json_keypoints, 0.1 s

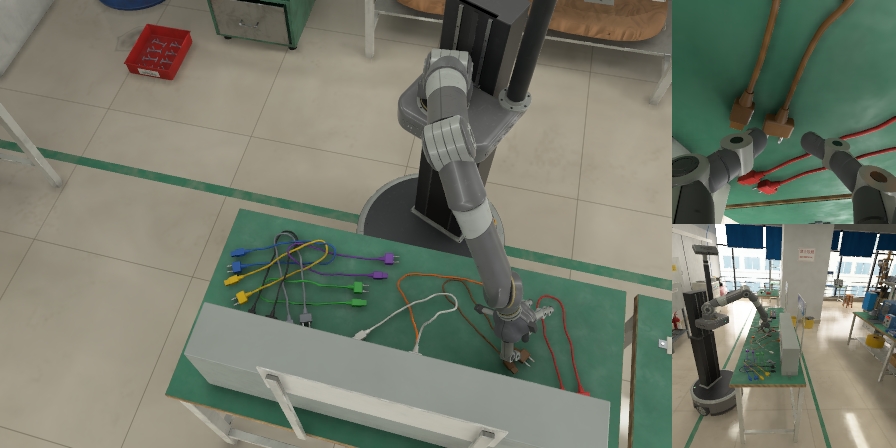R 416 537 833, -5 37 -93, -99 -11 1, 32, tips 0 -29 176, 30 125 157, 0 27 178, -30 125 157. Base. Camera 1091 554 2471, -35 -35 -87, -64 77 -5
{"arm": {"points": [421.9, 492.1, 944.5, 441.9, 539.4, 832.9, 389.8, 533.8, 833.6], "thumb": [0.0, -28.9, 175.8], "index": [30.3, 124.8, 156.9], "middle": [0.0, 26.8, 178.0], "ring": [-30.3, 124.8, 156.7]}, "base": [0.0, 0.0, 0.000]}

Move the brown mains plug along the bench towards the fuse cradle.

{"arm": {"points": [418.0, 499.3, 932.0, 438.4, 547.6, 820.9, 385.5, 541.4, 821.2], "thumb": [0.0, -29.4, 175.9], "index": [30.3, 124.8, 157.1], "middle": [0.0, 27.7, 177.8], "ring": [-30.3, 124.9, 156.6]}}
